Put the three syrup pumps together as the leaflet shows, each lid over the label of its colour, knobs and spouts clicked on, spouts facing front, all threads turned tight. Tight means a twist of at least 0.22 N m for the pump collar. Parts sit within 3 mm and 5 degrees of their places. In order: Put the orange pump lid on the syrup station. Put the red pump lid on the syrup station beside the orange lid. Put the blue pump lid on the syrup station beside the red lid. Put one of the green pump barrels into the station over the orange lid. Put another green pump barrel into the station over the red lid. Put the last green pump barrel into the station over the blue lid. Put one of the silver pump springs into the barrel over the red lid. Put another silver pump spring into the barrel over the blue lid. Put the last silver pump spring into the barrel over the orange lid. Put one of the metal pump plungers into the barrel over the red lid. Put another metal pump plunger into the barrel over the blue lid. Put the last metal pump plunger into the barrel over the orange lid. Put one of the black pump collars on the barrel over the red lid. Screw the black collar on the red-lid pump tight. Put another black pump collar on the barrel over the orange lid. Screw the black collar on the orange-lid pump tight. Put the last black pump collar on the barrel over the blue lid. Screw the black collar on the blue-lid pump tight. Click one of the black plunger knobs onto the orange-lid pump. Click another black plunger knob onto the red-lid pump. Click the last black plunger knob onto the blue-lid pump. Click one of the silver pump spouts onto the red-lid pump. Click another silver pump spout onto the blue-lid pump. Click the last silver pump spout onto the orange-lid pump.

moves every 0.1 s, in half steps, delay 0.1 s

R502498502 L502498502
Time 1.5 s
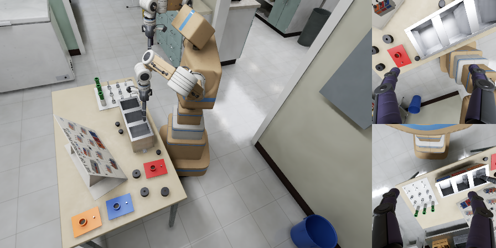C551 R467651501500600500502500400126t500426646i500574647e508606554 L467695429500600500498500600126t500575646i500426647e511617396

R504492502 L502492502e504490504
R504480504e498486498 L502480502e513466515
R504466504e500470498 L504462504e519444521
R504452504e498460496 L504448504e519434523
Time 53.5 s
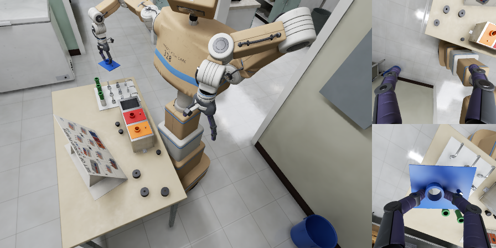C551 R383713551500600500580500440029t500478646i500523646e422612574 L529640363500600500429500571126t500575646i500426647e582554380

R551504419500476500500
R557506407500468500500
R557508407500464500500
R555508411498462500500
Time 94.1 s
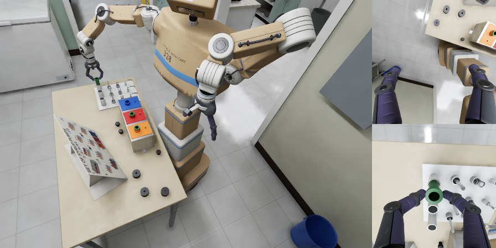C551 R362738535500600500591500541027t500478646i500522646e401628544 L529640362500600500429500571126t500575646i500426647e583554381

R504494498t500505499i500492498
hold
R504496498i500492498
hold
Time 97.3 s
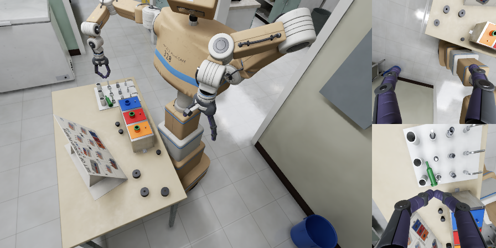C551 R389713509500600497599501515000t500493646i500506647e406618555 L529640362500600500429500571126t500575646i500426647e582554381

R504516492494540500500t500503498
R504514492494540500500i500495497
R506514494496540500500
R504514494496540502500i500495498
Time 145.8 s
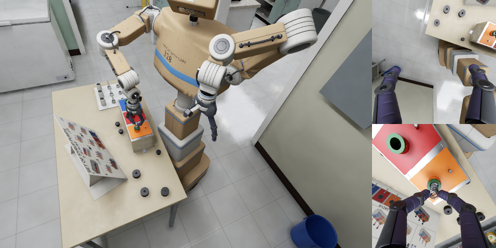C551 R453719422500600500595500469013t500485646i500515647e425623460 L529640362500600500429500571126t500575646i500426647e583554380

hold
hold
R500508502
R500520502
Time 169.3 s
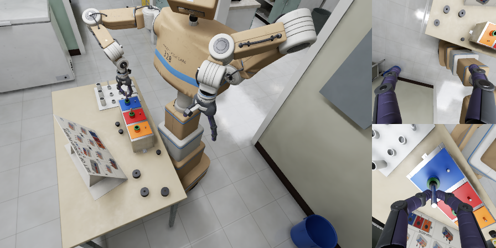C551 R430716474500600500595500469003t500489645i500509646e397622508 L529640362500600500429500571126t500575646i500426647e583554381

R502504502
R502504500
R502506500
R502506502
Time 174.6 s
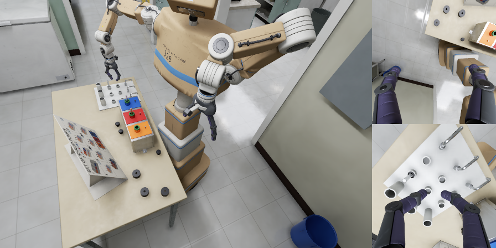C551 R390736537501600499595499469025t500479646i500521646e411623562 L529640362500600500429500571126t500575646i500426647e582554380

R442522527502500502500
R463518516
R489510509
hold
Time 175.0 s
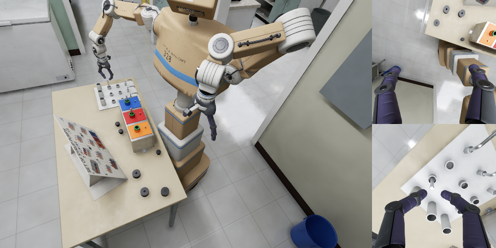C551 R378741542501600500595499469025t500479646i500521646e407625556 L529640362500600500429500571126t500575646i500426647e583554380

hold
hold
R502498498
hold
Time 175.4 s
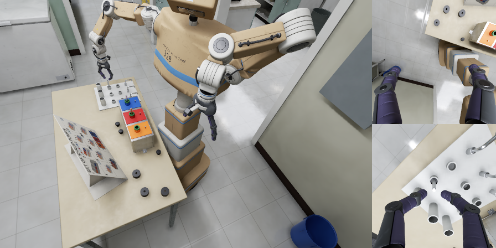C551 R378741542500600500595500469025t500479646i500521646e407625556 L529640362500600500429500571126t500575646i500426647e583554380

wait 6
R504496500
hold
hold
R502496498
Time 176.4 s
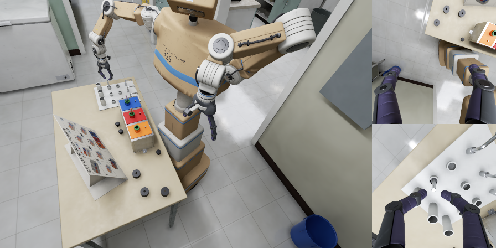C551 R378742542500600500595500469025t500479646i500521646e407625556 L529640362500600500429500571126t500575646i500426647e582554380

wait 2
R502504500
R504512500
R504520500
R502524500
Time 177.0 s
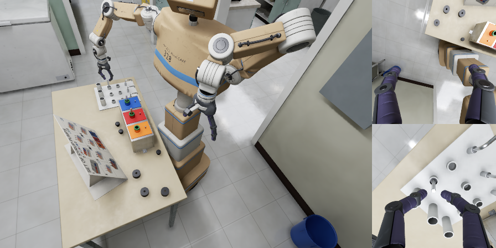C551 R378744542500600500595500469025t500479646i500521646e406627554 L529640362500600500429500571126t500575646i500426647e582554380

R502526500
R502526500
R502526500e499526486
R504526500t500505500i500496500
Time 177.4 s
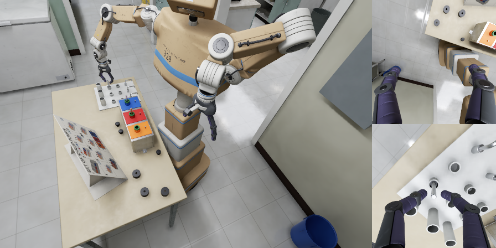C551 R378750542500600500595500469025t500479646i500521646e405630551 L529640362500600500429500571126t500575646i500426647e582554380

R504520502
R502514500t500505500i500496500
Rt500505500i500496500
Rt500505500i500496500
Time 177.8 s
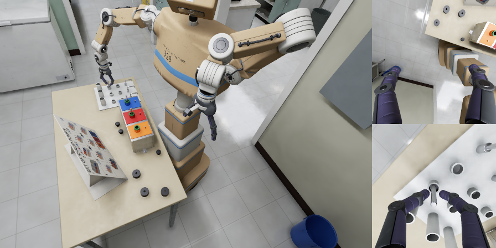C551 R378755542500600500595500469015t500485646i500516646e405635549 L529640362500600500429500571126t500575646i500426647e582554381

Rt500505500i500496500
Rt500505500i500496500
Rt500505500i500496500
Rt500501499i500499499
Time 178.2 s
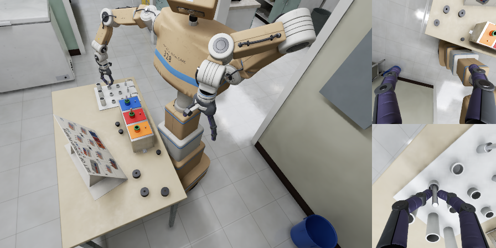C551 R378754542500600500595500469007t500490647i500513647e405635549 L529640362500600500429500571126t500575646i500426647e582554381

Rt500505497i500492496
Rt500510495i500484493
Rt500515492i500477489
R504486500t500523487i500467481
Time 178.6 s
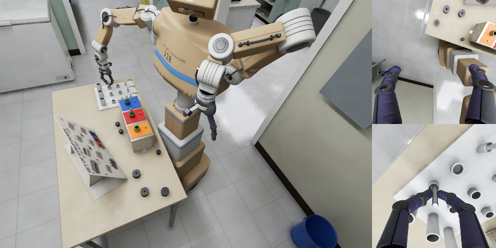C551 R378754542500600500595500469004t500491646i500512646e405635549 L529640362500600500429500571126t500575646i500426647e582554381

R504472498t500525485i500465478
R502452500
R502438500i500465478
R502430500
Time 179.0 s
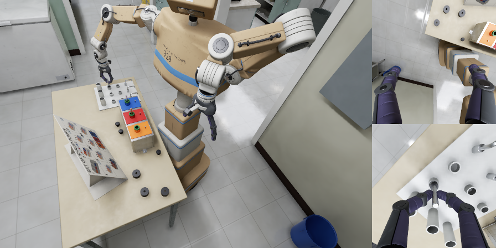C551 R378746542500600500595500469003t500492645i500511645e407628554 L529640362500600500429500571126t500575646i500426647e582554381

R502436500
R502450500
R504468500
R502482500
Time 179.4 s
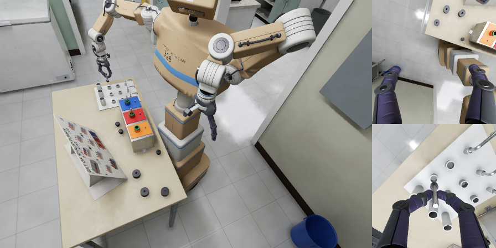C551 R379736542500600500595500469003t500492645i500511645e409624559 L529640362500600500429500571126t500575646i500426647e582554381

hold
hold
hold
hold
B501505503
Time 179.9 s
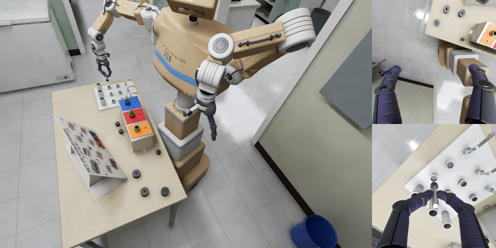C551 R378735542500600500595500469003t500492645i500511645e409623560 L529640362500600500429500571126t500575646i500426647e582554381

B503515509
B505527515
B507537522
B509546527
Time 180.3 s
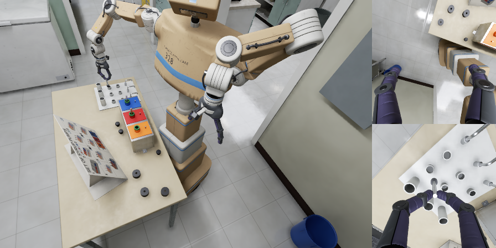C551 R380736531500600500596500472000t500496643i500506643e411623553 L536640357500600500427501569126t500575646i500426647e588555377

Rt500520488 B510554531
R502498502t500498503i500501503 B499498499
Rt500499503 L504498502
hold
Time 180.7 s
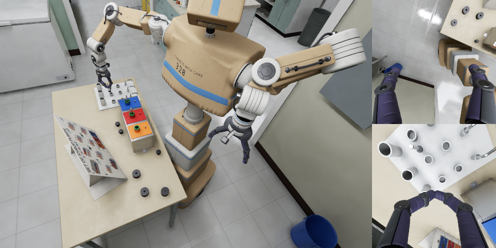C551 R388730509498600502597503476000t500494645i500507645e415623532 L554643339498600502424497565126t500575646i500426647e602554367

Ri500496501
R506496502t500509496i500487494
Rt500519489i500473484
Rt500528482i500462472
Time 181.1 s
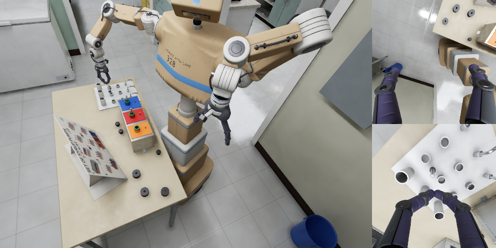C551 R383736525500600499597500474000t500495646i500506646e414622544 L543639355500600499426501567126t500574646i500426647e597555373

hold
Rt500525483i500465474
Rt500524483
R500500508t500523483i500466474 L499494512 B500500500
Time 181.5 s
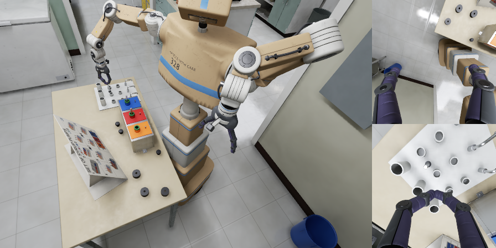C551 R383735521500600500597500475000t500496645i500506646e413623541 L543640351500600500425500567126t500574646i500426647e596554373

Rt500522484i500467475
Rt500522484
Rt500521485i500469476
Rt500520485
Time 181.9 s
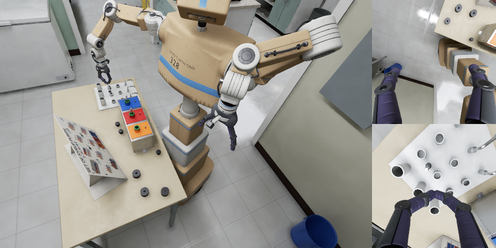C551 R384735522500600500597500475000t500496644i500505645e413623542 L545640351500600500425500567126t500574646i500426647e596554373

Rt500519485i500471477
R501500510500502500500t500513490i500479485
R501502518500506500500t500507495i500488493
R499506526500514500500t500500499i500497499
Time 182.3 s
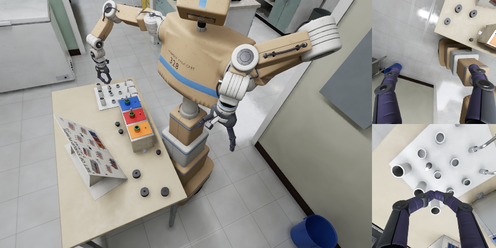C551 R383736523500600500596500473000t500495642i500505643e413623542 L544640351500600500425500567126t500574646i500426647e596554373

R496510530500522500500t500496502i500504503
R494514532500528502500t500494502i500507503
R494518530500530502500t500487502i500514503
R497518526500522500500t500483502i500517503
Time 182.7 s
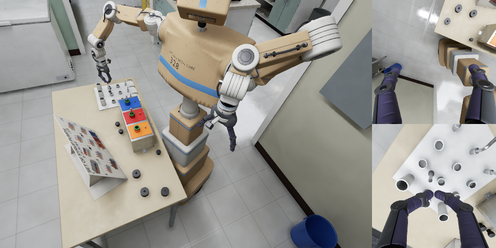C551 R381739529500600500590500456007t500488644i500512646e413625542 L544640351500600500425500567126t500574646i500426647e596554373

R499514518500512500500t500486501i500514501
R501508510t500493501
Rt500499500i500502499
hold
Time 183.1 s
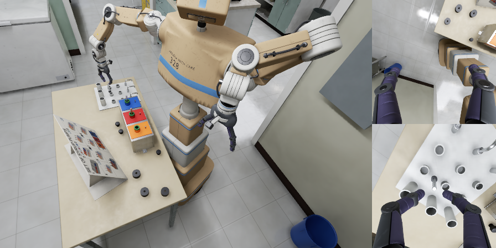C551 R381742532500600500587500451032t500475645i500524647e413626541 L544640351500600500425500567126t500574646i500426647e596554373

Rt500502500i500498500
hold
Rt500502500
Ri500499500
Ri500499500
Ri500499500
Rt500501501
Ri500499500
hold
Ri500499500
R504504500
R504514500
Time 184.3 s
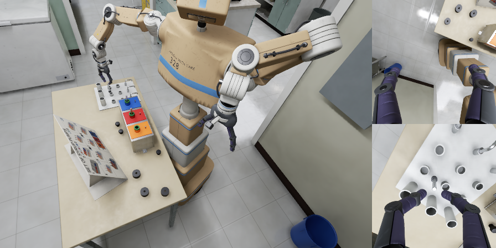C551 R381742532500600500587500451027t500478646i500521647e413626541 L544640351500600500425500567126t500574646i500426647e596554373

R504524502
R504530502
R504534500
R504536500t500503500i500497500
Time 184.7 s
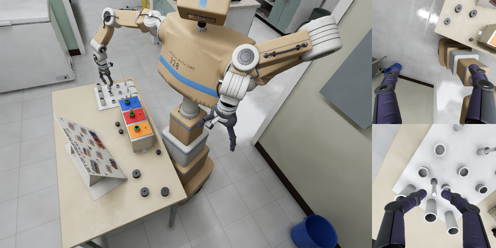C551 R381749532500600500587500451026t500478646i500521647e412631537 L544640351500600500425500567126t500574646i500426647e596554373

R504530500t500506500i500495500
R502522500i500495500
R502512500t500506500i500495500
Rt500506500i500494500
